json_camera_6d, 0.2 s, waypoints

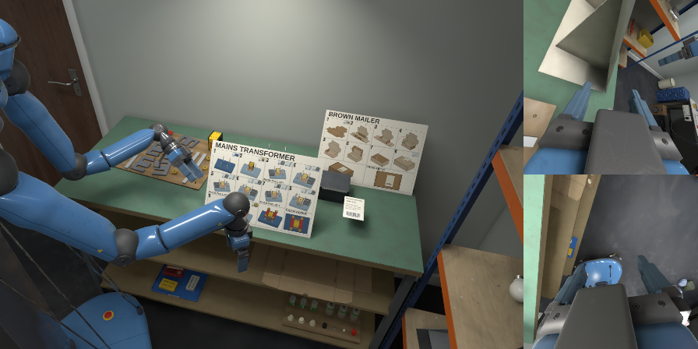R -79 254 1163, -4 76 65, 38 62 -69, 94. L -252 7 1416, 65 76 1, -18 17 -97, 70. Base. Camera 1936, 4 -76 -65
{"right": {"position": [-0.079, 0.254, 1.163], "rotation": [0.925, -0.219, 0.311, 0.379, 0.616, -0.691], "gripper": 0.094}, "left": {"position": [-0.252, 0.007, 1.416], "rotation": [0.741, -0.625, -0.248, -0.185, 0.166, -0.969], "gripper": 0.070}, "base": [0.000, 0.000, 0.000]}

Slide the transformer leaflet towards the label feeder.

{"right": {"position": [-0.079, 0.254, 1.163], "rotation": [0.925, -0.219, 0.311, 0.379, 0.616, -0.691], "gripper": 0.094}, "left": {"position": [-0.238, 0.007, 1.417], "rotation": [0.739, -0.629, -0.243, -0.177, 0.167, -0.970], "gripper": 0.070}, "base": [0.000, 0.000, 0.000]}
